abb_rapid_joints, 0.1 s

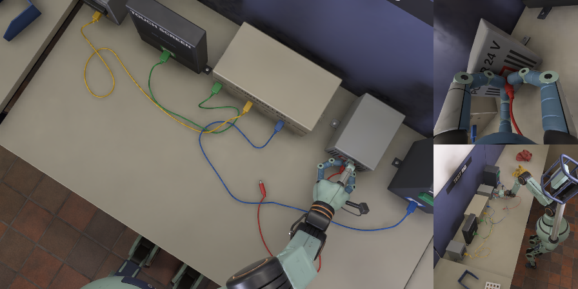R joints 31 58 96 143 57 16, 649 -267 52, 95 0 -32, -32 1 -95, 8, tips 0 -9 127, 13 4 130, -12 6 130. Torso joints 290. Base. Camera 391 -10 1184, 10 6 -99, 54 -84 0
MoveAbsJ [30.6,58.5,95.7,143.4,56.8,16.2], vmax, fine, tool0;
g_MoveTo 8.3;
Set_thumb [0.0,-9.5,127.2];
Set_index [12.7,4.5,130.0];
Set_middle [-12.2,5.9,130.0];
Set_torso [289.9];
Set_base [0.0,0.0,0.0];

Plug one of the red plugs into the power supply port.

MoveAbsJ [30.7,58.5,95.6,143.3,56.7,16.2], vmax, fine, tool0;
g_MoveTo 5.5;
Set_thumb [0.0,-10.5,127.1];
Set_index [13.7,4.4,130.0];
Set_middle [-13.2,5.8,130.0];
Set_base [-0.2,0.0,0.0];
